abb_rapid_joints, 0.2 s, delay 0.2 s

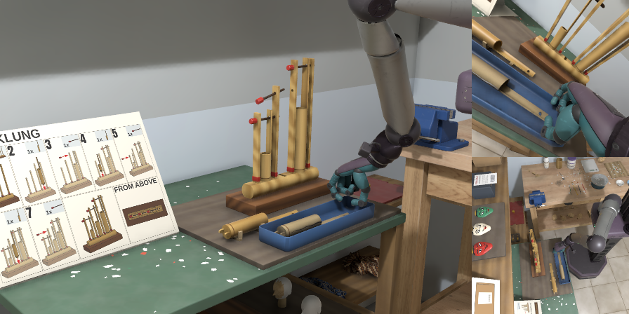R joints -58 85 -27 117 4 -48 53, 411 147 45, 3 5 -100, 99 12 3, 15, tips 17 26 106, 17 68 108, 7 44 74, -10 41 66, -22 39 60. Torso joints 890. Camera -512 1214 537, 76 -60 -26, -61 -79 1
MoveAbsJ [-58.2,84.6,-27.0,117.4,3.9,-47.6,52.6], vmax, fine, tool0;
g_MoveTo 14.7;
Set_thumb [17.0,26.1,106.4];
Set_index [17.3,68.0,108.1];
Set_middle [6.5,43.8,74.1];
Set_ring [-9.7,40.5,65.6];
Set_little [-21.6,39.0,59.6];
Set_torso [890.0];

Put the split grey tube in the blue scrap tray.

MoveAbsJ [-61.8,77.1,-26.5,108.0,2.9,-24.8,52.5], vmax, fine, tool0;
g_MoveTo 14.8;
Set_thumb [17.1,26.0,106.4];
Set_index [17.7,67.6,108.1];
Set_middle [6.6,43.5,73.4];
Set_little [-21.4,39.1,59.6];
Set_torso [888.3];
